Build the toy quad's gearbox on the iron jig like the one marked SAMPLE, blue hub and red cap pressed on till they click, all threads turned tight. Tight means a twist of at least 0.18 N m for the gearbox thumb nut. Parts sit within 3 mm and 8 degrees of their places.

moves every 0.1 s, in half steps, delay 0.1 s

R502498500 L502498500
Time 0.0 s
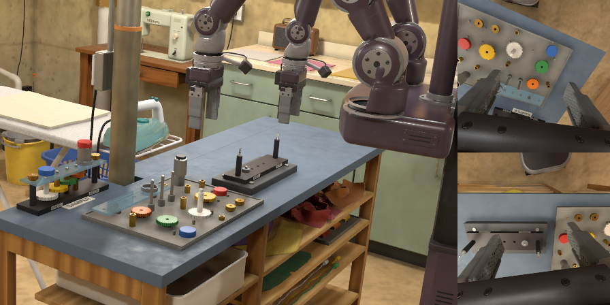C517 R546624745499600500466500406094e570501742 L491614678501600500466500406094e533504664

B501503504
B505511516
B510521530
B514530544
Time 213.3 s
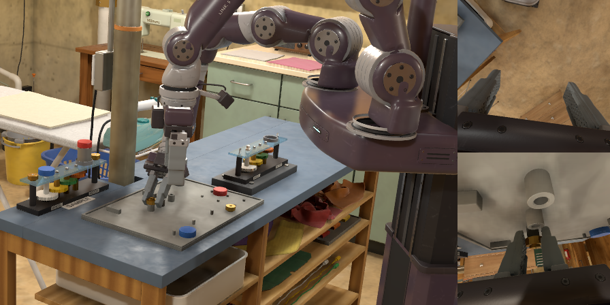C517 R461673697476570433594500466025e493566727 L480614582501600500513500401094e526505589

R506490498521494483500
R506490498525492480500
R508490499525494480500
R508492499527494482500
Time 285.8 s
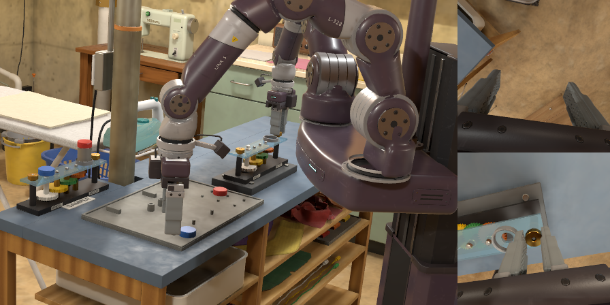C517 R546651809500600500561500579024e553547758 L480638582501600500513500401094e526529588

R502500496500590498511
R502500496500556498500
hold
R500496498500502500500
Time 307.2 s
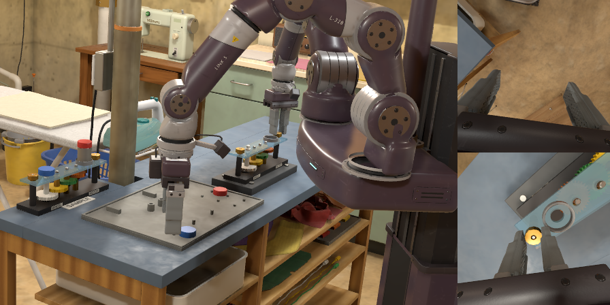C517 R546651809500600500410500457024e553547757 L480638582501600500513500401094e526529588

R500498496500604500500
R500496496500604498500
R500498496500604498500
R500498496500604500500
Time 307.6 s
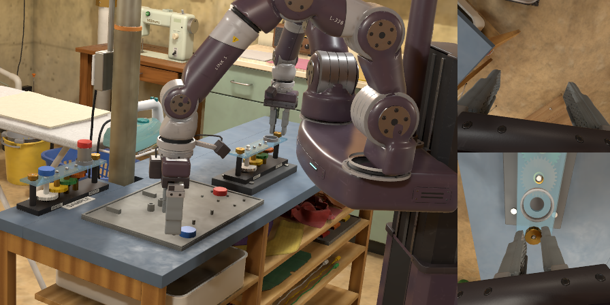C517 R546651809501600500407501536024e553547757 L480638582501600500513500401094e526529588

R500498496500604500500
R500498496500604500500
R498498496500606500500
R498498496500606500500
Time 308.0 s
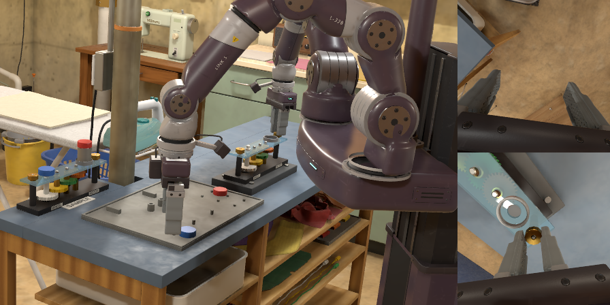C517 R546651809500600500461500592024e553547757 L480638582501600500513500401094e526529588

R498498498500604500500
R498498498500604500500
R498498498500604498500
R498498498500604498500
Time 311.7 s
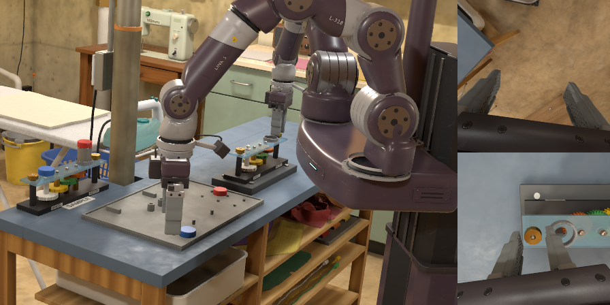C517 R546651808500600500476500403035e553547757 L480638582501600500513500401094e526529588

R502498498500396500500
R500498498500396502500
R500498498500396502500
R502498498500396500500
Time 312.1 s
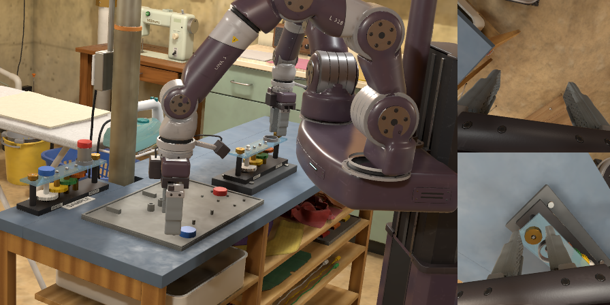C517 R546651808500600500553500415035e553547757 L480638582501600500513500401094e526529588

R502498498500396500500
R502498498500420502500
R502498498500462502500
hold
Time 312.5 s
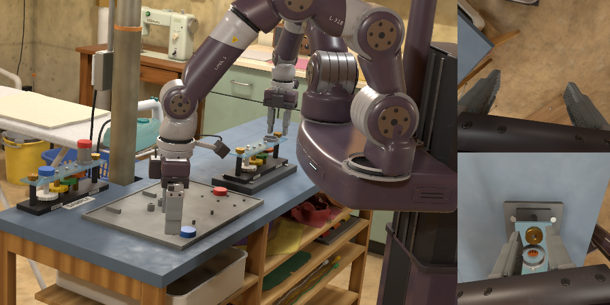C517 R546651809500600499596500473035e553548757 L480638582501600500513500401094e526529588

hold
R500496498502502500485
hold
R502498498500500500500
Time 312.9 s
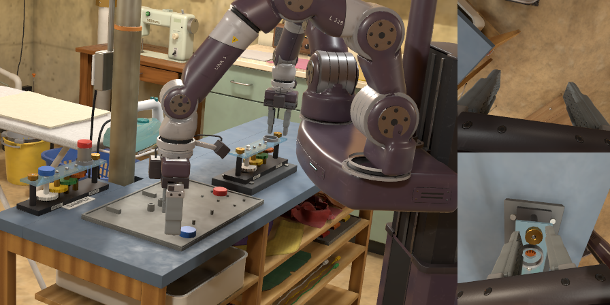C517 R546651809500600500597500476027e553547757 L480638582501600500513500401094e526529588

hold
R500498498500522500500
R500498498500564500495
R500498498500592500500
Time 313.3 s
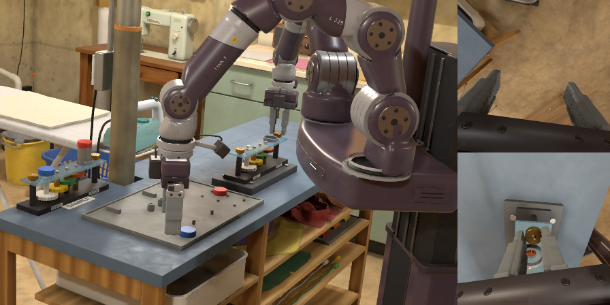C517 R546651808500600500595500470024e553547757 L480638582501600500513500401094e526529588

R500498498500598498500
R500498498500598498500
R500498498500598500500
R500498498500600500500
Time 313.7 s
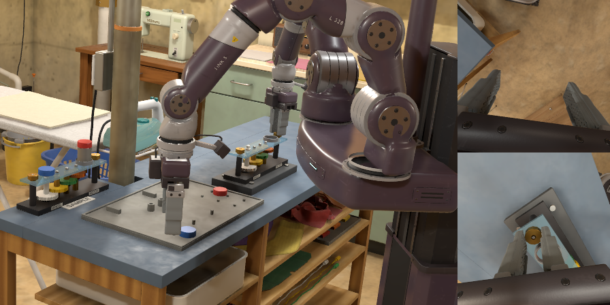C517 R546651809500600500551500414024e553547757 L480638582501600500513500401094e526529588

R502498498500600500500
R502498498500598500500
R502498498500598498500
R500498498500600498500
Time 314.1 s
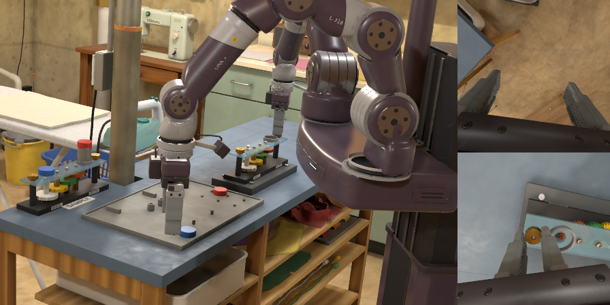C517 R546651809500600500477500403024e553547757 L480638582501600500513500401094e526529588

R500498496500600500500
R500498496500598500500
R500498496500598500500
R500498496500600500500
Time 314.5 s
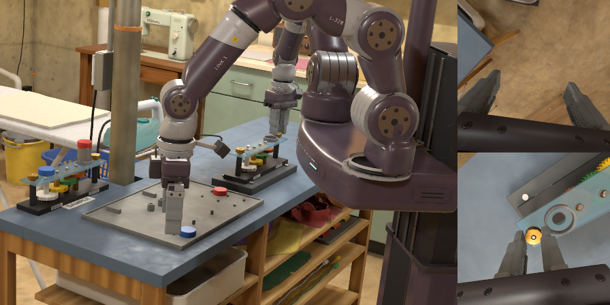C517 R546651809500600500416500446024e553547757 L480638582501600500513500401094e526529588

R500498496500600498500
R500498496500598498500
R500498496500598500500
R500498496500600500500
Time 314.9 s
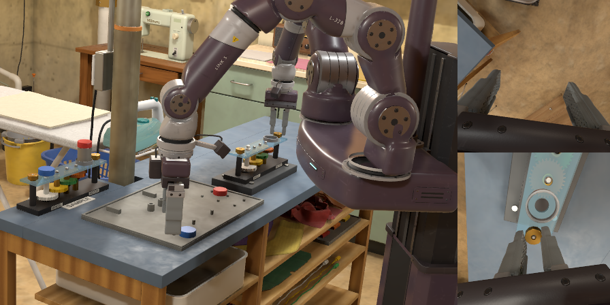C517 R546651809501600500402501520024e553547757 L480638582501600500513500401094e526529588

R500498496500600500500
R500498496500598500500
R498498496500598500500
R498498496500576500500
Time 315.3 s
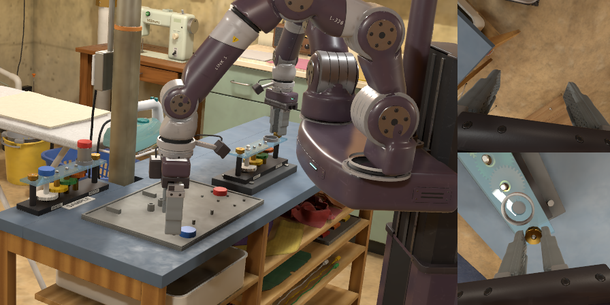C517 R546651809500600500443500582024e553548757 L480638582501600500513500401094e526529588

R498498498500536500500
hold
hold
R500498498500500500500
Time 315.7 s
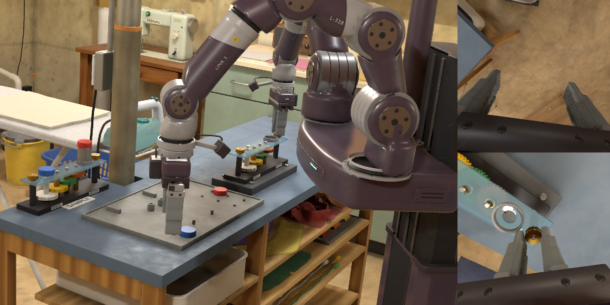C517 R546651809500600500475500597024e553548757 L480638582501600500513500401094e526529588

hold
hold
hold
R500498498500500500500
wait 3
R500498498500500500511
hold
hold
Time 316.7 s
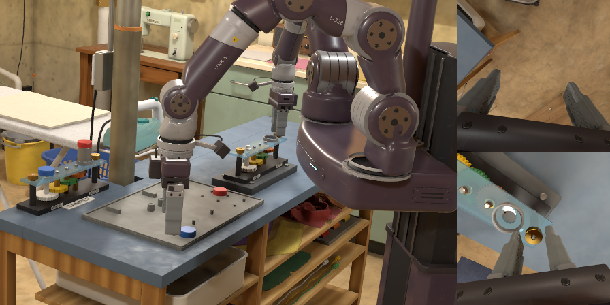C517 R546651809501600500476500597035e553548757 L480638582501600500513500401094e526529588

R502498498500476502500
R500498498500442502500
R500498498500424502500
R500498498500420500500
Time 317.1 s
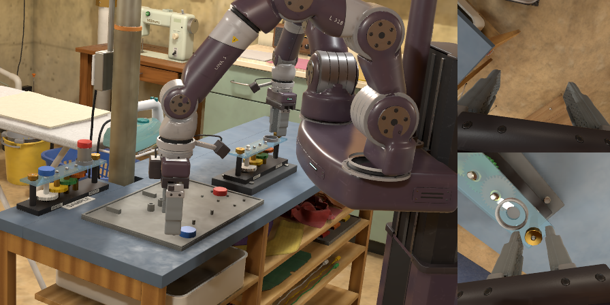C517 R546651809500600500449500586035e553548757 L480638582501600500513500401094e526529588

R502498498500420500500
R502498498500420502500
R502498498500420502500
R502498498500420500500
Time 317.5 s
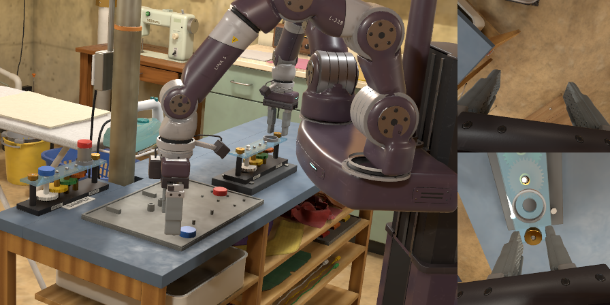C517 R546651809500600500408500540035e553548757 L480638582501600500513500401094e526529588

R502500498500440500500
R500506498500474500500
R500508498
hold
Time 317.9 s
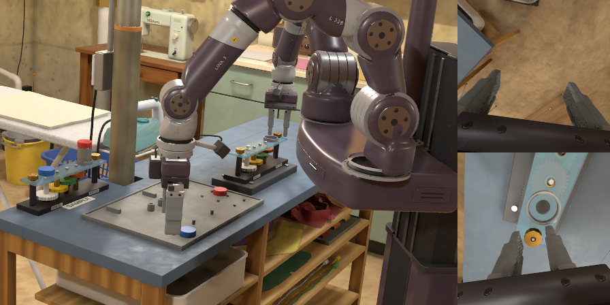C517 R546652809500600500400500506035e553548757 L480638582501600500513500401094e526529588

R502498498
R502496498500500500465
hold
R500498498
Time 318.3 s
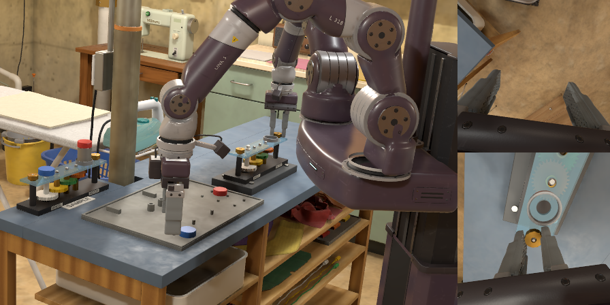C517 R546653809500600500400500506024e553549758 L480638582501600500513500401094e526529588

hold
R500498498500504500500
R500498498500516500500
R500498498500526500500
R500498498500532500500
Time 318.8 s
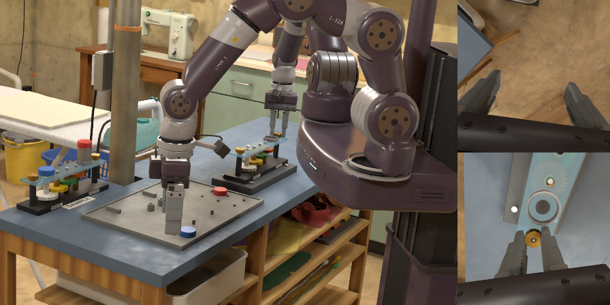C517 R546653809500600500401500511024e553549758 L480638582501600500513500401094e526529588

R500498498500534500500
R500498498500532500500
R500498498500532500500
R500498498500534500500
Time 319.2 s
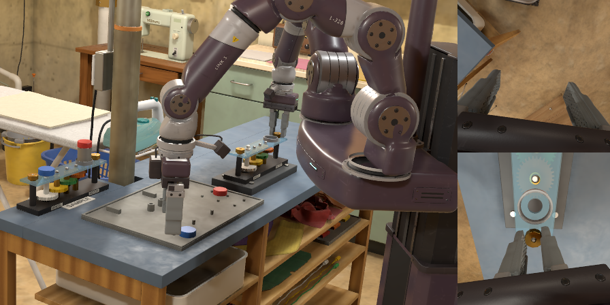C517 R546653809500600500406500535024e553549758 L480638582501600500513500401094e526529588

R500498498500530500500
R500498498500522500500
R500498498500516500500
R500498498500514500500
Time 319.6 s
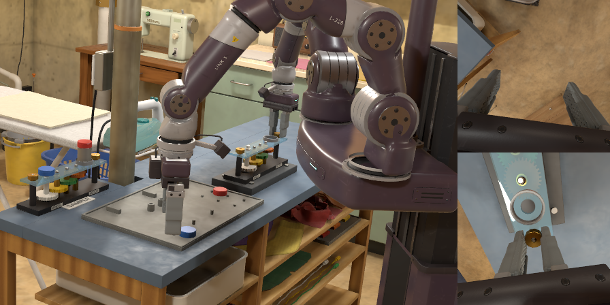C517 R546653809500600500416500554024e553549758 L480638582501600500513500401094e526529588

R500498498500498500500
hold
hold
hold
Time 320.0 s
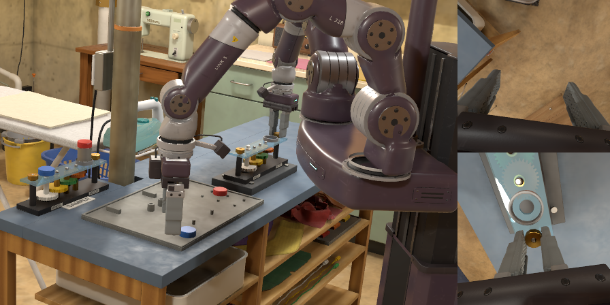C517 R546653809500600500417500556024e553549758 L480638582501600500513500401094e526529588

hold
R502498498500498500511
hold
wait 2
R500496498
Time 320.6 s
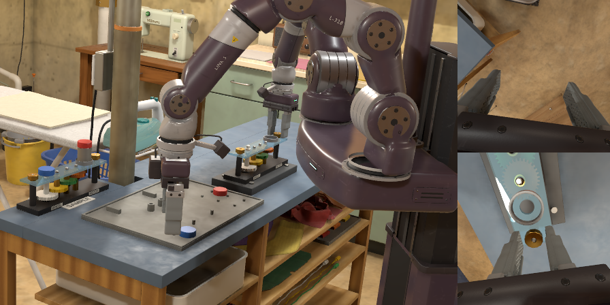C517 R546653809500600500416500555035e553549758 L480638582501600500513500401094e526529588

R500478498
R498456496502500500513
R479452479
R455460457
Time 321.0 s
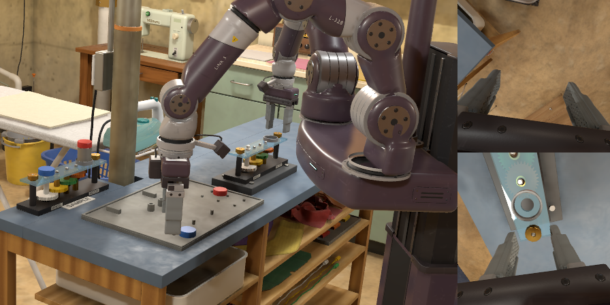C517 R545647808500600501416500555048e553545756 L480638582501600500513500401094e526529588

R436478442498498500500
R424496435
R420506431
R420506431500498500500
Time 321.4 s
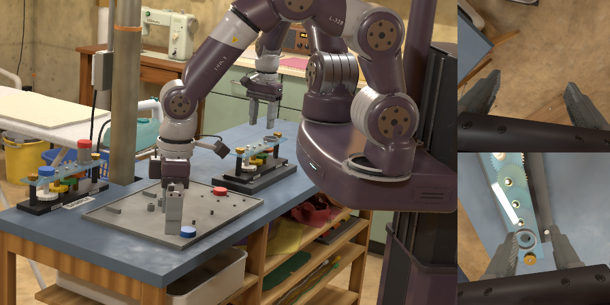C517 R530644795500600500416500554048e546538749 L480638582501600500513500401094e526529588

R422506431
R422504431500498502500
R422506429498498502500
R422506431
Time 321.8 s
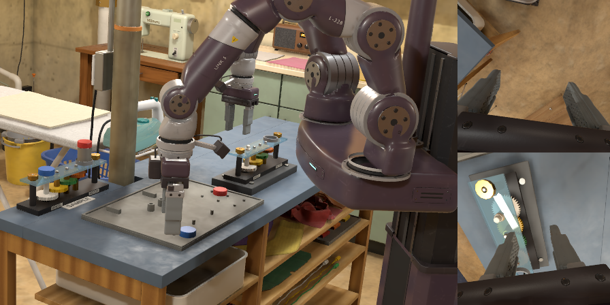C517 R512645780500600501415500553048e535535741 L480638582501600500513500401094e526529589

R422506431498498502500
R422506431500498502500
R422506431500498502500
R422506431
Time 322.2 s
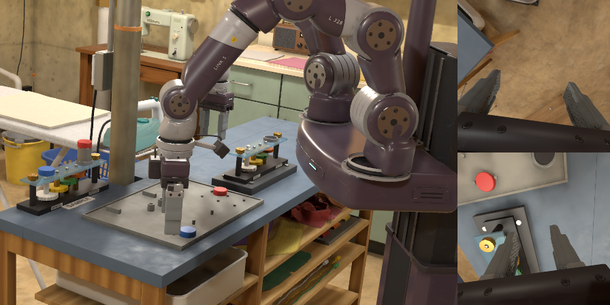C517 R494647765500600501414500552048e525535733 L480638582501600500513500401094e526529589

R428504435498498500500
R436504442
R451504455500498502500
R464502468
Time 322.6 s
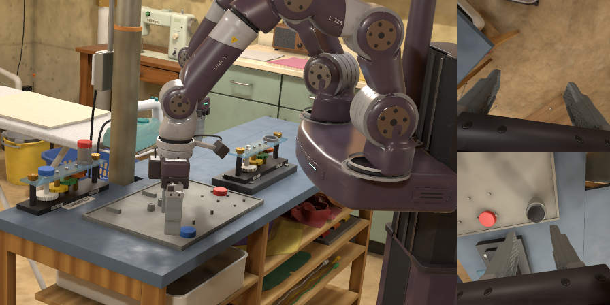C517 R479648752501600500414501551048e515537726 L480638582501600500513500401094e526529589

R481500483
hold
R502498498
hold
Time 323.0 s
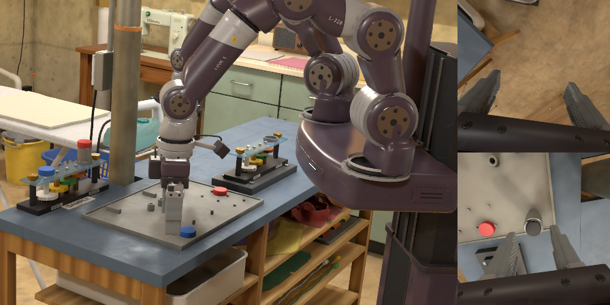C517 R475648749500600500414500550048e512538723 L480638582501600500513500401094e526529589

R502500498
R502512498
R504526500
R504540502
R504548500
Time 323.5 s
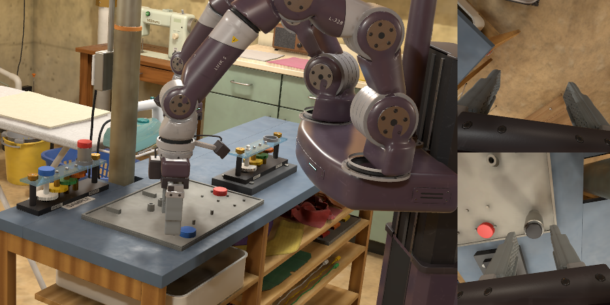C517 R475652749500600500414500550048e511540724 L480638582501600500513500401094e526529589

R504546498
R502538500
R502526498
R504516498
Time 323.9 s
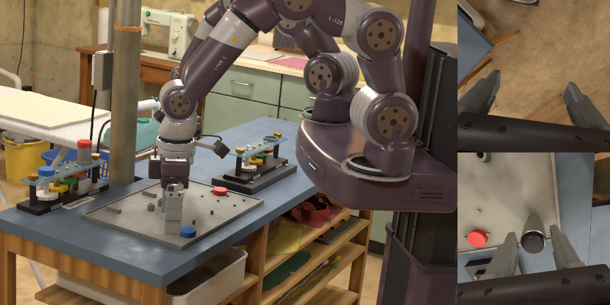C517 R475662750500600500414500550048e508548727 L480638582501600500513500401094e526529589

R502506498
hold
R502498498
R502498498500500500460
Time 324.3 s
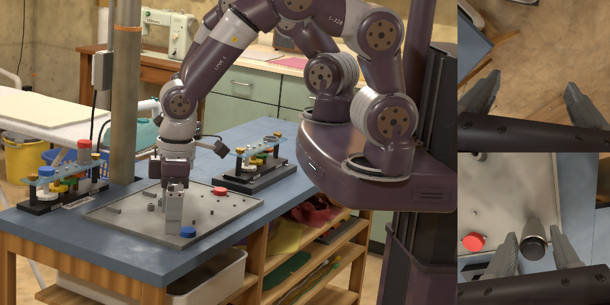C517 R475665750500600500414500550048e508549727 L480638582501600500513500401094e526529589

R502498498500500500460
R502498500500500500464
hold
hold
R502498498
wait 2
R502474498
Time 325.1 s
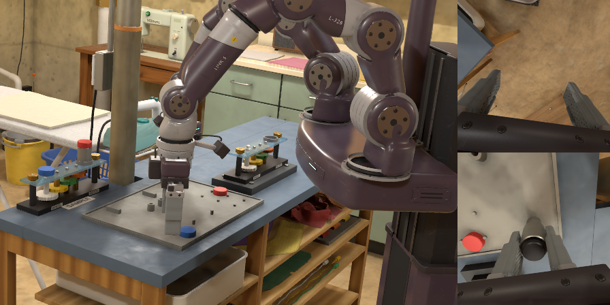C517 R475665750500600500414500550036e508550727 L480638582501600500513500401094e526529589

R502448498
R504422502
R514408507
R536414524
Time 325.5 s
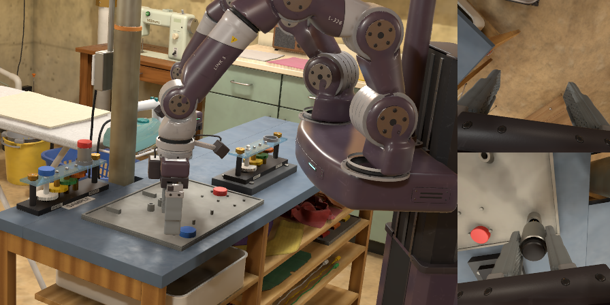C517 R476655750500600500414500550036e511542725 L480638582501600500513500401094e526529589

R559432542
R575456555
R584476564
R586484566500500500500
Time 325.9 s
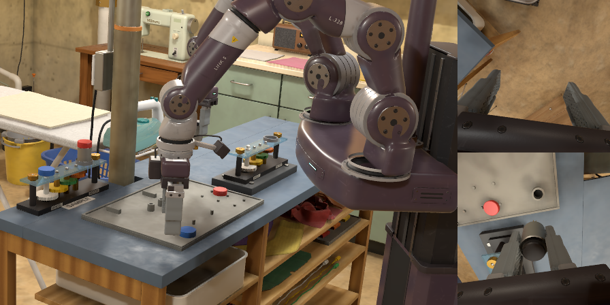C517 R487641758500600500414500550036e522531727 L480638582501600500513500401094e526529589

R586486564
R588486562
R588486564
R588486566
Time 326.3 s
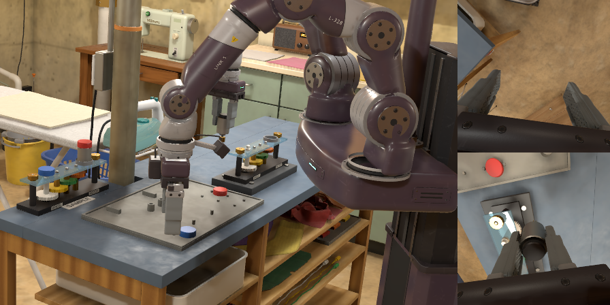C517 R506638773499600499414499550036e532529734 L480638582501600500513500401094e526529589

R588488566
R588488564
R588488562502502498500
R582488559
